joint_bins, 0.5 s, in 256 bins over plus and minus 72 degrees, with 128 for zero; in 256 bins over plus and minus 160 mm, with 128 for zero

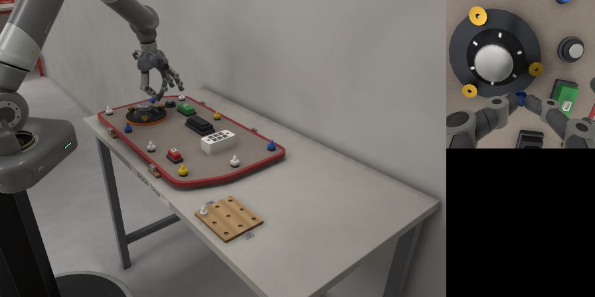R joints -58 32 18 95 -30 59 7, 257 567 989, 5 8 -100, 52 85 9, 5, tips 0 -14 176, 30 96 176, 0 14 178, -30 94 176. Torso joints 762. Base. Camera 814 -749 1516, -20 85 -48, 98 21 -2

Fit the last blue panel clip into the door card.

108 149 126 94 119 145 136 0 128 128 128 128 128 128 128 128 128 128 128 128 128 128 128 128
